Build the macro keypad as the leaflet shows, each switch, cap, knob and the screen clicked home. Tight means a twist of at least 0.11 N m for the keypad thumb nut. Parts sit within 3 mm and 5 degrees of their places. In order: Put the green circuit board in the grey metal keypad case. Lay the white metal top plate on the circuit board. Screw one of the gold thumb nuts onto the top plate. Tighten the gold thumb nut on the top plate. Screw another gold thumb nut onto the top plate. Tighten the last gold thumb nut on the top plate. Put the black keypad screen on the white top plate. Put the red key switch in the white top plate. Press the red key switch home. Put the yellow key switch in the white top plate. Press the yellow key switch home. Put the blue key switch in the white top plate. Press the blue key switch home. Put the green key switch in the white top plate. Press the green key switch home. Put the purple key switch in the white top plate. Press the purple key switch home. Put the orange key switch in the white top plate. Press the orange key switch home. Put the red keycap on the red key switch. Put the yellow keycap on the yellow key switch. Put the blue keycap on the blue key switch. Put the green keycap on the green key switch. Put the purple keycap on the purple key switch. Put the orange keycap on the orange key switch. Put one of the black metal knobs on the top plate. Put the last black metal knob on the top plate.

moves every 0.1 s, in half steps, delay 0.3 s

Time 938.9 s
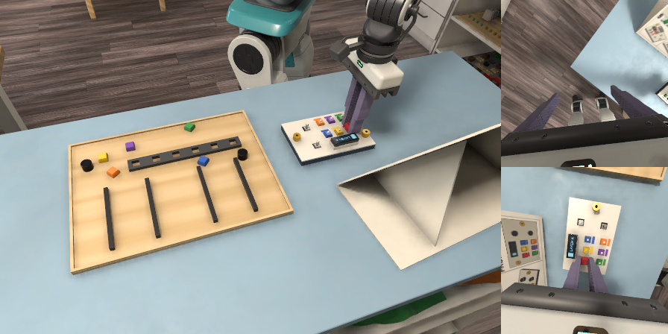C549 R556628393500600499469501595018e587513442 L628579477500600500458500409128e638519551

R500494500
hold
hold
hold
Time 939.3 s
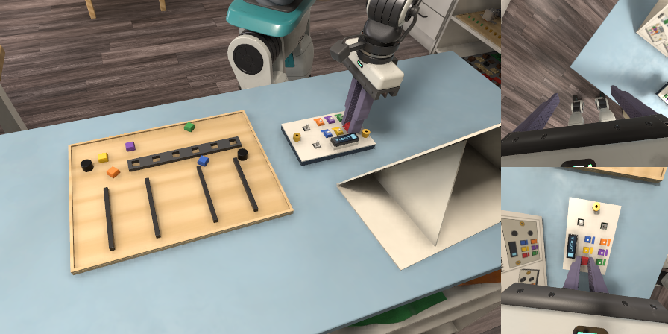C549 R556628393500600500469500595018e587513442 L628580477500600500458500409128e638520551

R500496500
hold
hold
R500498500
R500500500500500500510
R500502500500500500505
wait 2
